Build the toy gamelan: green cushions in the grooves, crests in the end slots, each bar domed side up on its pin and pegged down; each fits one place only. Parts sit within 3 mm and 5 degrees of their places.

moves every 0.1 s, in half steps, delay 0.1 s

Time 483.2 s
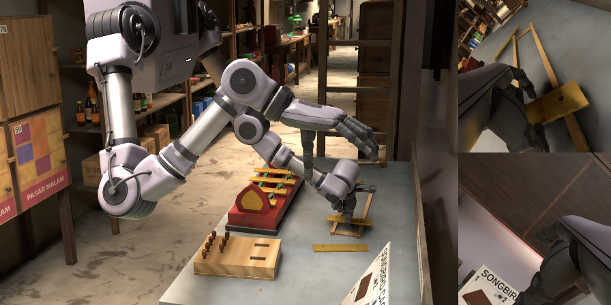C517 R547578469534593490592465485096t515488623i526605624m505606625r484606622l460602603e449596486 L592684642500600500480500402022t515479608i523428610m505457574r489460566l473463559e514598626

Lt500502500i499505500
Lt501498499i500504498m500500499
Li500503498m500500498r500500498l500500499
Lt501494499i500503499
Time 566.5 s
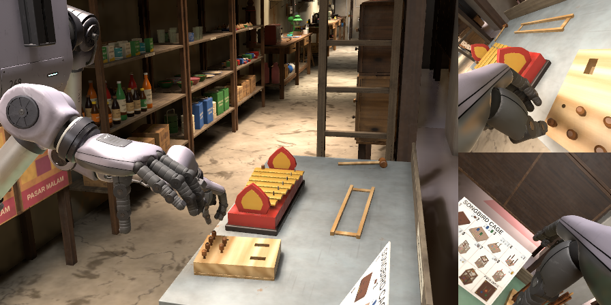C517 R474578417534593489592465484096t515488623i526605624m505606625r484606622l460602603e376596435 L484662602500600501427501431025t515473625i522433626m505434626r489460566l473462560e386606599

hold
hold
hold
hold
hold
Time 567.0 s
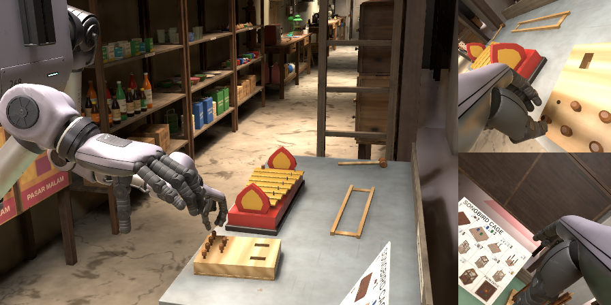C517 R474578417534593490592465484096t515488623i526605624m505606625r484606622l460602603e376596435 L484665602500600501427501432025t515473625i522433626m505434626r489460566l473462560e386606599

L500508500
L500518500498500500500
L500524500
L500524502
L500518500
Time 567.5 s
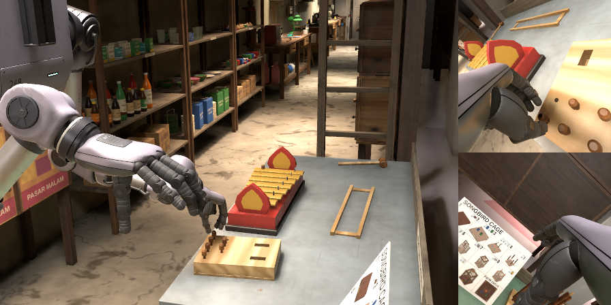C517 R474578417534593490592465484096t515488623i526605624m505606625r484606622l460602603e376596435 L484669602500600500427500432025t515473625i522433626m505434626r489460566l473462560e386606599

L500514500
hold
L500504500
hold
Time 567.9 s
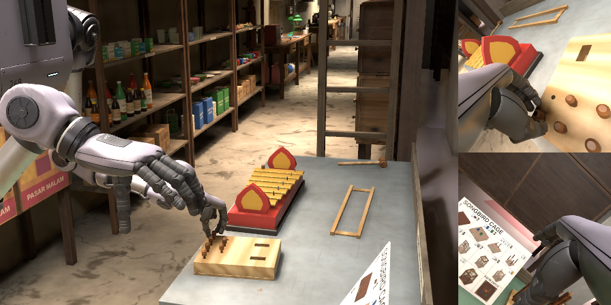C517 R474578417534593490592465484096t515488623i526605624m505606625r484606622l460602603e376596435 L484671602500600500427500432025t515473625i522433626m505434626r489460566l473462560e387606599

hold
Lt500497500i500503500m500503500
Lt500493500i499506500m500506500
Li499506500
Lt500494500i499507500m500506500
Lt500494500i499507500m500506500
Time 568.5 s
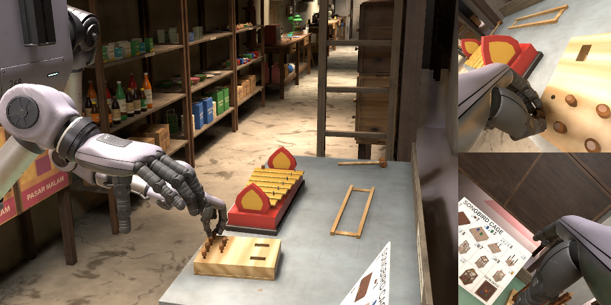C517 R474578417534593490592465484096t515488623i526605624m505606625r484606622l460602603e376596435 L484671602500600500427500432013t515467625i522439626m505439626r489460566l473462560e387606599

Lt500494500i499507500m500506500
Lt500498499i500503499m500502499
Lt501490497i500505498m500504498l500500499
Lt502482493i499508496m500507496r500500497l500500497
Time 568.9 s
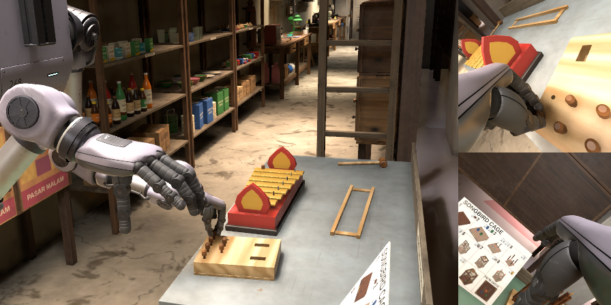C517 R474578417534593490592465484096t515488623i526605624m505606625r484606622l460602603e376596435 L484671602500600500427500432007t515466626i521443626m505443626r489460566l473462560e387606599

Lt503477491i499511496m500509495
Lr500500497
Li499512496m500510495r500500497l500500498
Lm500511495l500500498
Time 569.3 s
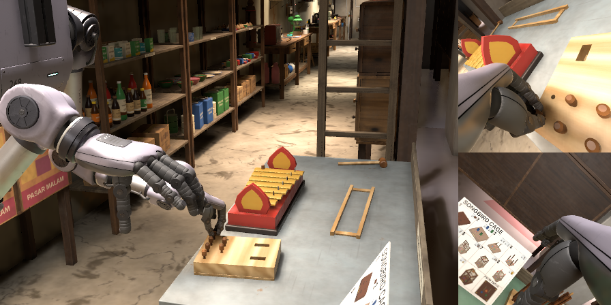C517 R474578417534593490592465484096t515488623i526605624m505606625r484606622l460602603e376596435 L484671602500600500427500432005t515463624i521443626m505443625r489460562l473462557e387606599

Li499512495r500500497l500500498
Lr500499497l500500498
L500498500
L500484500r500499498l500499498
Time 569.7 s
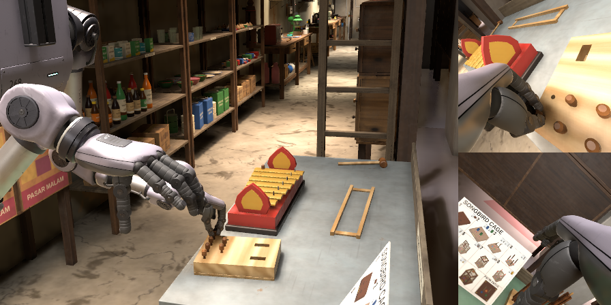C517 R474578417534593490592465484096t515488623i526605624m505606625r484606622l460602603e376596435 L484671602500600500427500432004t515463624i521444626m505443625r489460559l473462554e387606599

L500468500
L500456500r500499498l500499498
L500452502
L503440508500498500500
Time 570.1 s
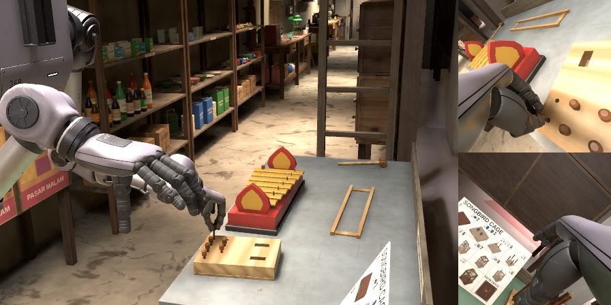C517 R474578417534593490592465484096t515488623i526605624m505606625r484606622l460602603e376596435 L484665602500600500427500432004t515463624i521444626m505443625r488459557l473461552e386606599

L508426519500494500500r500498499l500499499
L515424540500490500500
L523430559500488500500
L530442574500484502500
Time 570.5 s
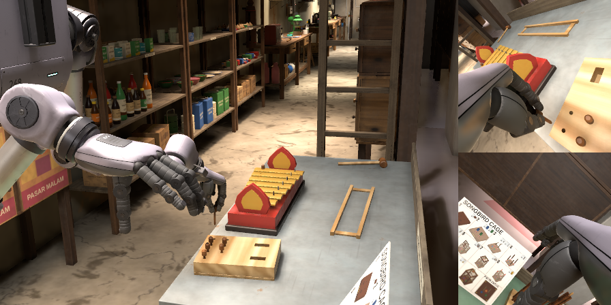C517 R474578417534593490592465484096t515488623i526605624m505606625r484606622l460602603e376596435 L486650608501600500430500428004t515463624i521444626m505443625r488457555l472460551e389604610

L533454579500480502500
L535468581502480500500
L533476581502482500500
L527484570500484500500
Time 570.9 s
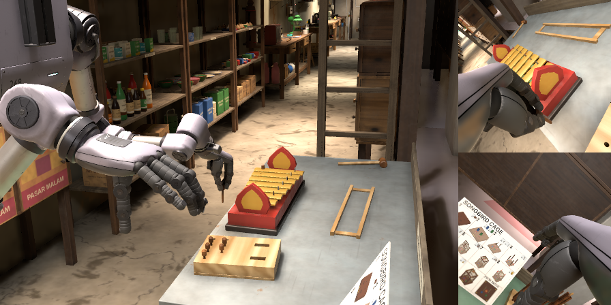C517 R474578418534593490592464484096t515488623i526605624m505606625r484606622l460602603e376596435 L493641624501600500440501420004t515463624i521444626m505443625r488457555l472460551e400596630

L523488557500486500500
L512494530
L504498509
hold
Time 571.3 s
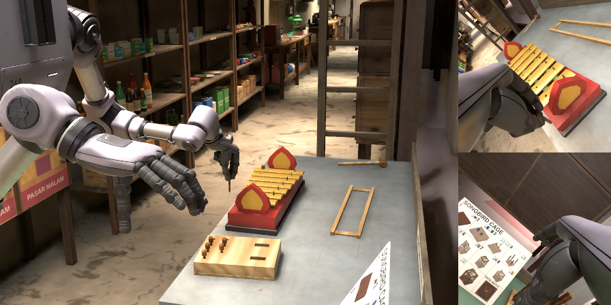C517 R474578417534593490592465484096t515488623i526605624m505606625r484606622l460602603e376596435 L497639634501600500447500415004t515463624i521444626m505443625r488457555l472460551e404591638

hold
B500504500
Lt502480493l500499500 B500513500
B500527500
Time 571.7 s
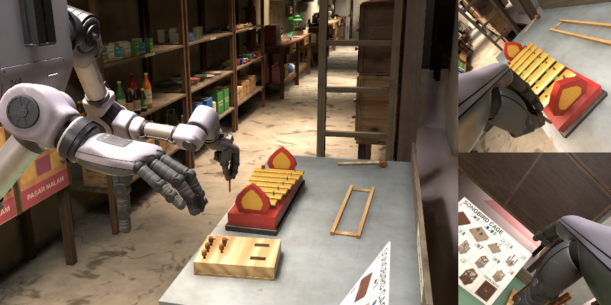C517 R475577419534593489592465484096t515488623i526605624m505606625r484606622l460602603e377596437 L497639635501600500447500415004t515463624i521444626m505443625r488457555l472460551e405591640

B500541500
B499552500
B499559500
B499563500
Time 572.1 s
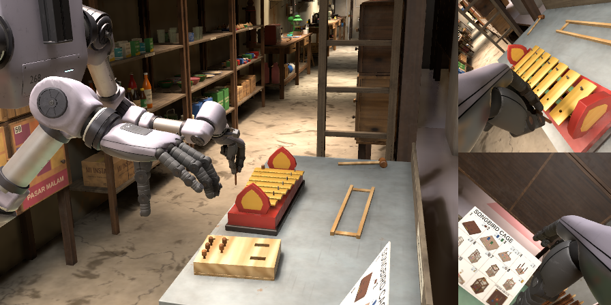C517 R481578438534593490592465484096t515488623i526605624m505606625r484606622l460602603e383596456 L503639655501600500447500415005t515463625i521444625m505444625r488457555l472459551e411591659

B500563500
B500558500
B500550500
B499539500
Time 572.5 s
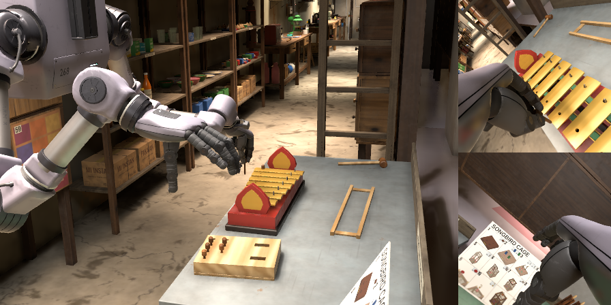C517 R489578462534593490592465484096t515488623i526605624m505606625r484606622l460602603e390596480 L511639679501600500447501415005t515463625i521444625m505444625r488457555l472459551e418591683

B499527500
B500514500
hold
hold
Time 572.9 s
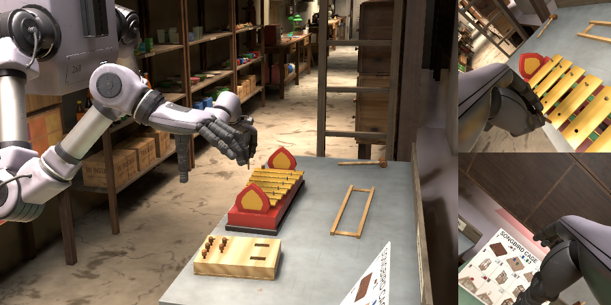C517 R491578470534593490592465484096t515488623i526605624m505606625r484606622l460602603e393596487 L513639686501600500447500415005t515463625i521444625m505444625r488457555l472459551e420591690

hold
hold
hold
hold
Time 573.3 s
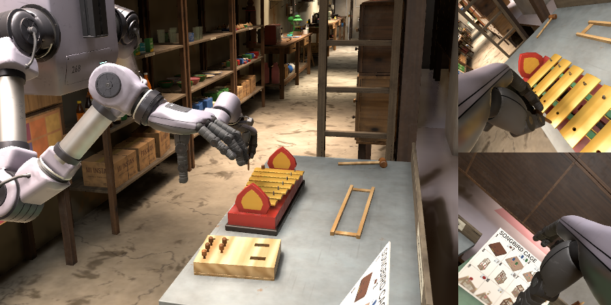C517 R491578469534593490592465484096t515488623i526605624m505606625r484606622l460602603e393596487 L513639685501600500447500415005t515463625i521444625m505444625r488457555l472459551e420591690

L508498521500494500500
L519498545500490500500
L529498568500486500500
L533502579500482500500
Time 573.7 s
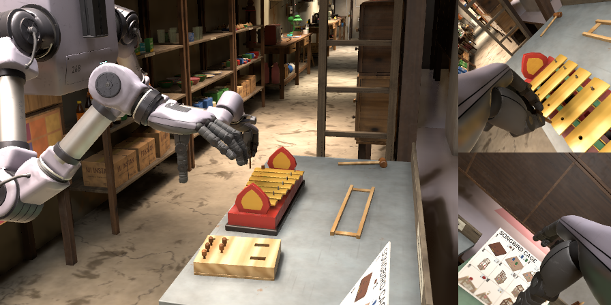C517 R491578469534593490592465484096t515488623i526605624m505606625r484606622l460602603e393596487 L516639694500600500452500412005t515463625i521444625m505444625r488457555l472459551e424586695

L534508585500478500500
L534516587500478500500
L531526580502482500500
L526534566502484500500
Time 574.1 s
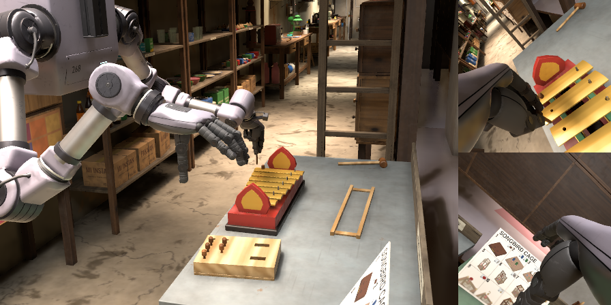C517 R491578469534593490592464484096t515488623i526605624m505606625r484606622l460602603e393596487 L523642711500600500465500406005t515463625i521444625m505444625r488457555l472459551e432582698

L516538542
L508536521502494498500
L501524506
hold
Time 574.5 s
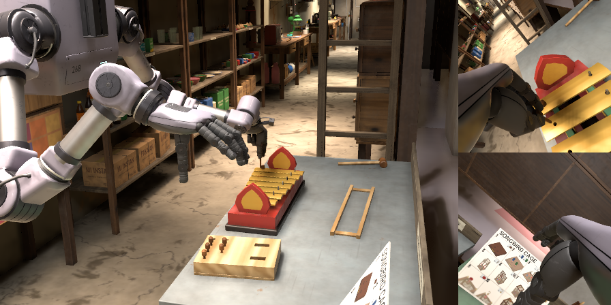C517 R491578469534593490592465484096t515488623i526605624m505606625r484606622l460602603e393596487 L525649717501600500471500404005t515463625i521444625m505444625r488457555l472459551e436586693

hold
L500500500
hold
hold
L500502500500500502500
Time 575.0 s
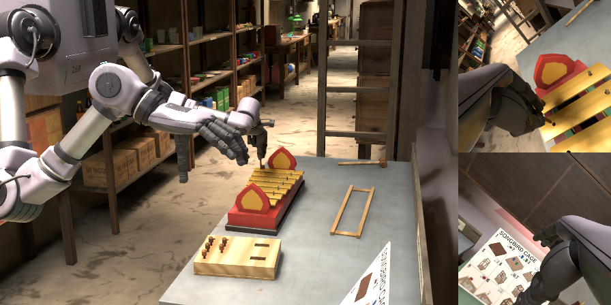C517 R491578469534593490592465484096t515488623i526605624m505606625r484606622l460602603e393596487 L526649717501600500470501404005t515463625i521444625m505444625r488457555l472459551e436586693

L500506500
L502510500502500502500
L502512500
L500512500
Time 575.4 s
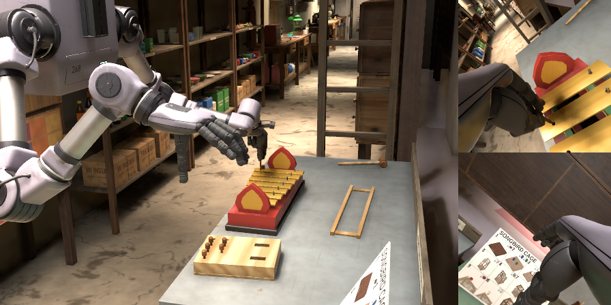C517 R491578469534593490592465484096t515488623i526605624m505606625r484606622l460602603e393596487 L526650717500600501470501404005t515463625i521444625m505444625r488457555l472459551e437587691

L498510500
L500508500
L500506500
L500506500
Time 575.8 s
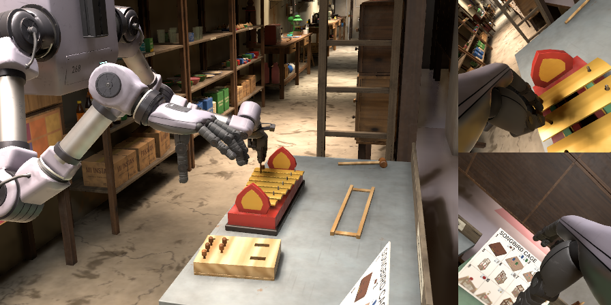C517 R491578469534593490592465484096t515488623i526605624m505606625r484606622l460602603e393596487 L526652717500600501470501404005t515463625i521444625m505444625r488457555l472459551e437588690

L500508500
L500510500
L500510500
L500510500
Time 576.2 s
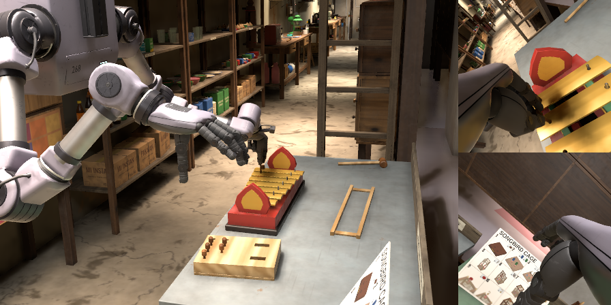C517 R491578469534593490592465484096t515488623i526605624m505606625r484606622l460602603e393596487 L526654717500600502470501404005t515463625i521444625m505444625r488457555l472459551e437589689

L500510500
L500512500
L500510500
L500510500
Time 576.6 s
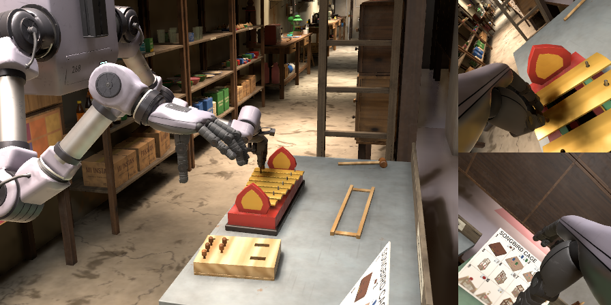C517 R491578469534593490592465484096t515488623i526605624m505606625r484606622l460602603e393596487 L526656717500600501470501404005t515463625i521444625m505444625r488457555l472459551e437590687

L500508500
L500508500
L500506500
L500506500
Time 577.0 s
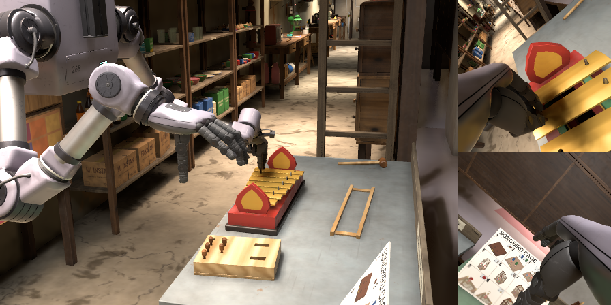C517 R491578469534593490592465484096t515488623i526605624m505606625r484606622l460602603e393596487 L526658717500600501470501404005t515463625i521444625m505444625r488457555l472459551e438591686

L500508500
L500510500
L500510500
L500510500
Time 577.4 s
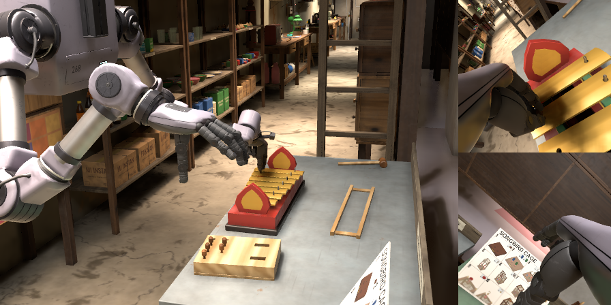C517 R491578469534593490592465484096t515488623i526605624m505606625r484606622l460602603e393596487 L526660717500600501470501404005t515463625i521444625m505444625r488457555l472459551e438592685

L500512500
L500512500
L500510498
L500506500
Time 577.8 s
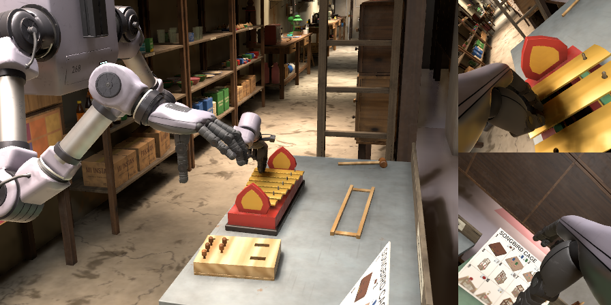C517 R491578469534593490592465484096t515488623i526605624m505606625r484606622l460602603e393596487 L526662717500600501470501404005t515463625i521444625m505444625r488457555l472459551e439592684

hold
hold
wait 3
L500500498
hold
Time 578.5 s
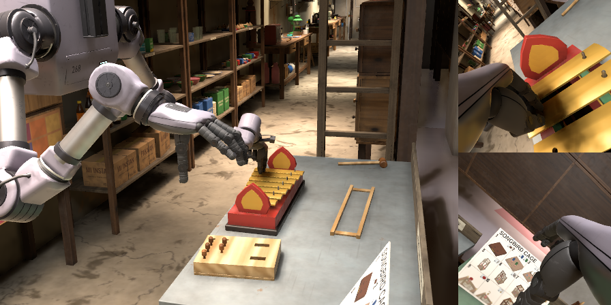C517 R491578469534593490592465484096t515488623i526605624m505606625r484606622l460602603e393596487 L526663717500600501470501404005t515463625i521444625m505444625r488457555l472459551e439593683

hold
hold
Lt501487496i500506498m500506497
L498502500t500498500i500501500m500501500
Lt500501500i500499500m500499500
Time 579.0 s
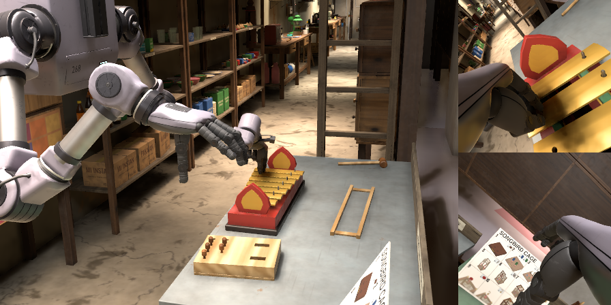C517 R491578469534593490592465484096t515488623i526605624m505606625r484606622l460602603e393596487 L526663717500600502470501404005t515464625i521443626m505443625r488457555l472459551e439593683

hold
L500500500t500500499i500499500m500499500
Lt500500499i500499500m500499500
Lt500503500i500496500m500496500
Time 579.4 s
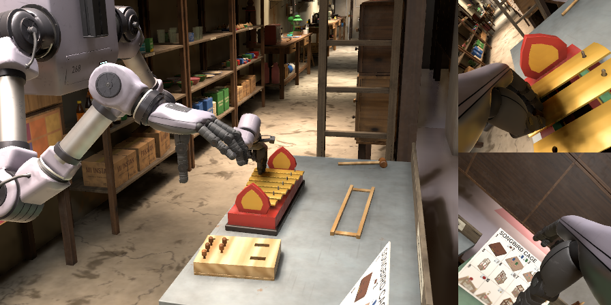C517 R491578469534593490592465484096t515488623i526605624m505606625r484606622l460602603e393596487 L525663717500600502470501404009t515466625i521442626m505442626r488457555l472459551e439593683

L500498500t500501500i500498500m500498500r500501503l500501502
L500480500t500503500i500496500m500495500r500502503l500501503
L500458498t500505500i501495500m500494500r500502506l500501504
L495434487500506500500i501495500r500502506l500501504
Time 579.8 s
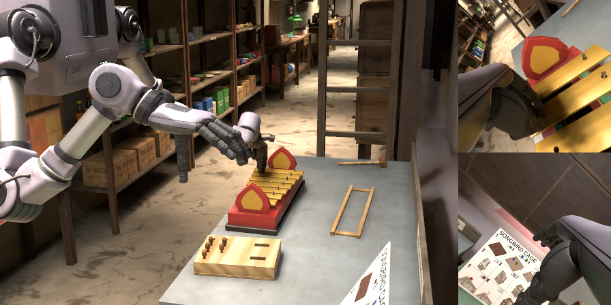C517 R491578469534593490592465484096t515488623i526605624m505606625r484606622l460602603e393596487 L525660717500600502470502404015t515468625i522438626m505438626r488458558l472460553e438592684

L490420469498512502500r500501506l500501504
L482420444498520502500r500501504l500501504
L474430425498528500500r500500503l500501503
L467446408498534500500
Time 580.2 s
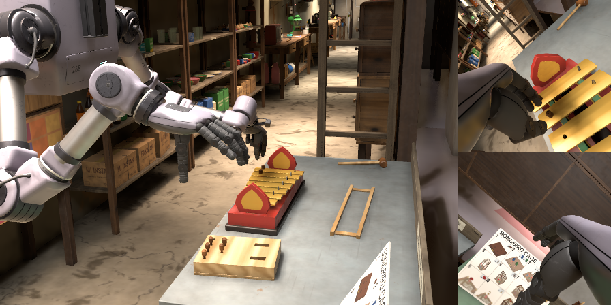C517 R491578469534593490592465484096t515488623i526605624m505606625r484606622l460602603e393596487 L522643706500600502458502409023t515472625i522434626m505433626r489460565l473462558e430584696

L466460403498536502500r500500501
L467472396498538502500
L467482398498536500500
L469492408498532500500
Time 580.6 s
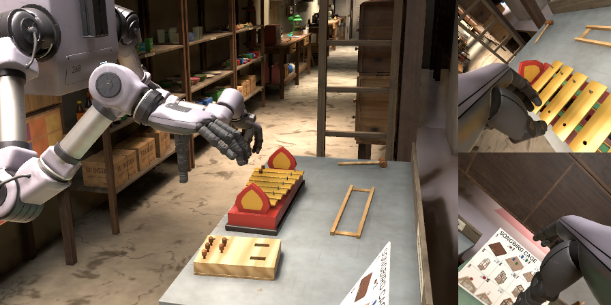C517 R491578469534593490592465484096t515488623i526605624m505606625r484606622l460602603e393596487 L515636686500600501436501423024t515472625i522434626m505433626r489460566l473462559e421587694

L477498429498526500500
L486500458498516500500
hold
hold
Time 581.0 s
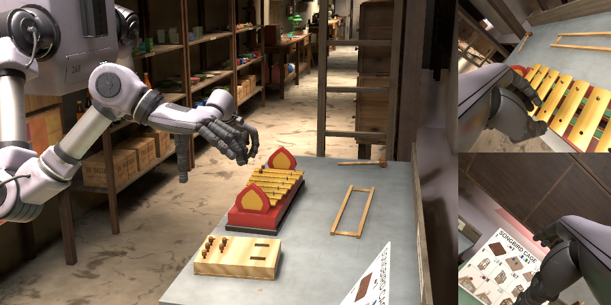C517 R491578469534593490592465484096t515488623i526605624m505606625r484606622l460602603e393596487 L512636676500600501427501432024t515472625i522434626m505433626r489460566l473462559e416592688

hold
L500500500 B500499500
B501493500
B503480500
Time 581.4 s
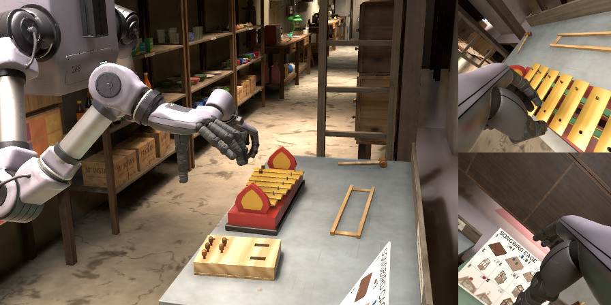C517 R490578468534593490592465484096t515488623i526605624m505606625r484606622l460602603e392596486 L512635675500600501427501432024t515472625i522434626m505433626r489460566l473462559e416592687

B506465500
B508453500
B510444500
B510440500
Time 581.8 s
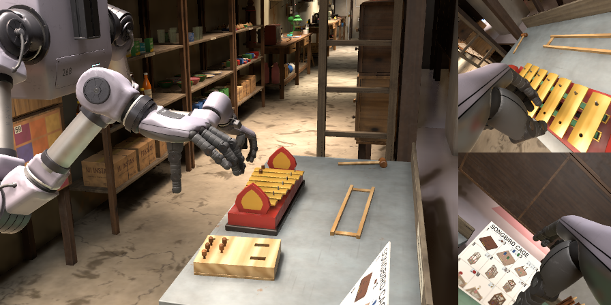C517 R488578454534593490592464484096t515488623i526605624m505606625r484606622l460602603e391596474 L509635660500600500427500432024t515472625i522434626m505433626r489460566l473462559e414592676

B510441500
B509448500
B507458500
B505473500
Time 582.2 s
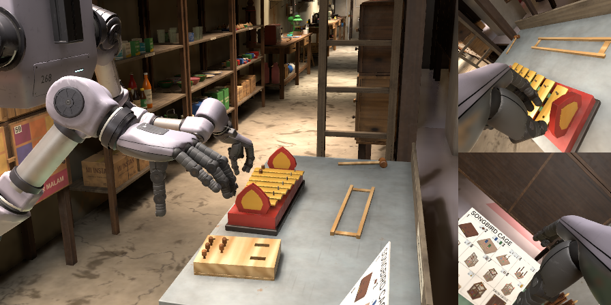C517 R485577429534593490592464484096t515488623i526605624m505606625r484606622l460602603e387596450 L506636636500600500427500432024t515472625i522434626m505433626r489460566l473462559e411592651

B502488500
hold
hold
hold
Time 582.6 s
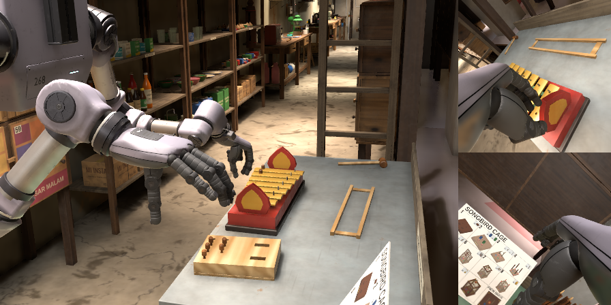C517 R484578425534593490592465484096t515488623i526605624m505606625r484606622l460602603e386596443 L505635632500600501427501432024t515472625i522434626m505433626r489460566l473462559e410592644

hold
hold
hold
L491502473500510500500
L482506444500520500500
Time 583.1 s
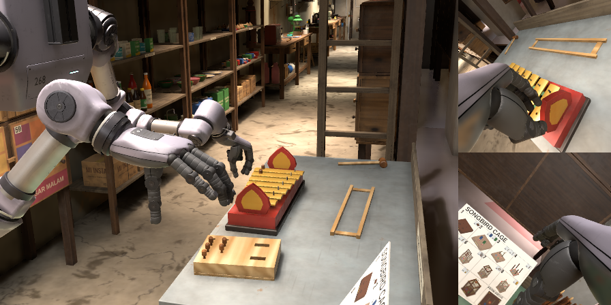C517 R484578425534593490592465484096t515488623i526605624m505606625r484606622l460602603e386596443 L505636632500600501426501432024t515472625i522434626m505433626r489460566l473462559e409593643

L473512420500528500500
L469518408500532500500
L467528400498536500500
L468538402498536500500
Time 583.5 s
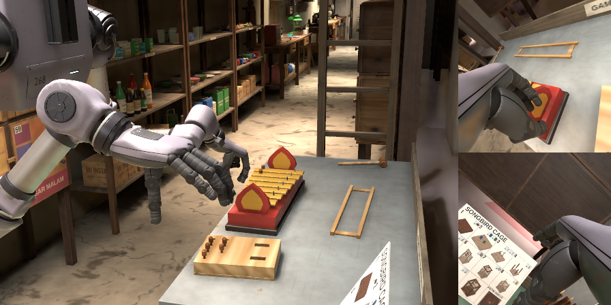C517 R484578425534593490592465484096t515488623i526605624m505606625r484606622l460602603e386596443 L499638614500600501414500449024t515472625i522434626m505433626r489460566l473462559e399603622

L469552410498534500500
L471564418500530500500
L475578431500524500500
L482582448498518498500
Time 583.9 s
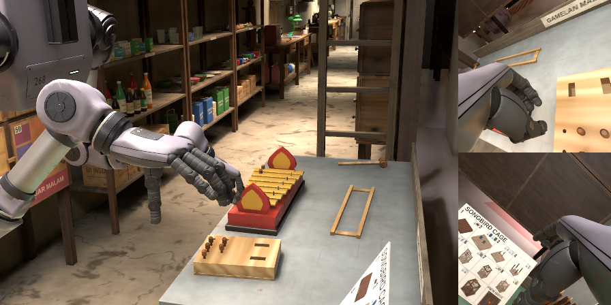C517 R484578425534593490592465484096t515488623i526605624m505606625r484606622l460602603e386596443 L494650596500600501404500471024t515472625i522434626m505433626r489460566l473462559e389605600

L491572471498510498500
L494556487498506500500
L497530496
L500512500
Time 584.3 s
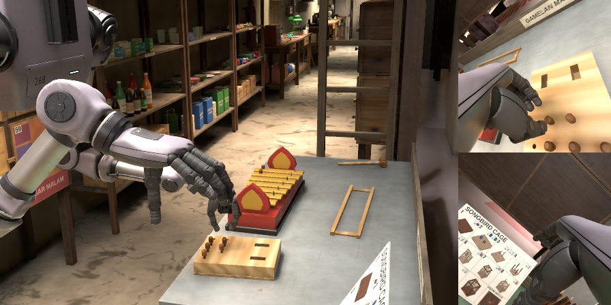C517 R484578425534593490592465484096t515488623i526605624m505606625r484606622l460602603e386596443 L491664590500600500402500478024t515472625i522434626m505433626r489460566l473462559e388605597

hold
hold
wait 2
L500500502
L503500504
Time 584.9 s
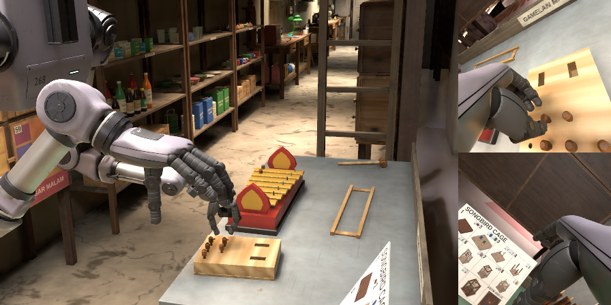C517 R484578425534593490592465484096t515488623i526605624m505606625r484606622l460602603e386596443 L492664590500600500402500478024t515472625i522434626m505433626r489460566l473462559e388605598

hold
hold
hold
L500508500
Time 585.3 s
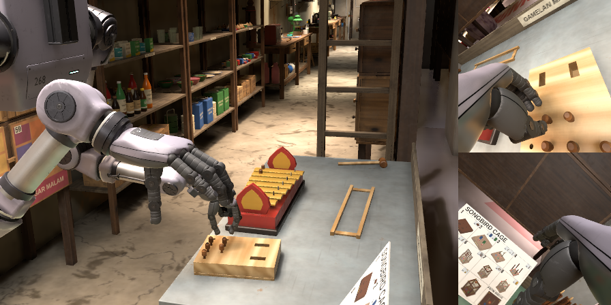C517 R484578425534593490592465484096t515488623i526605624m505606625r484606622l460602603e386596443 L492664590500600500402500478024t515472625i522434626m505433626r489460566l473462559e388605598

L500518500
L500524500
L500526498
L500522500
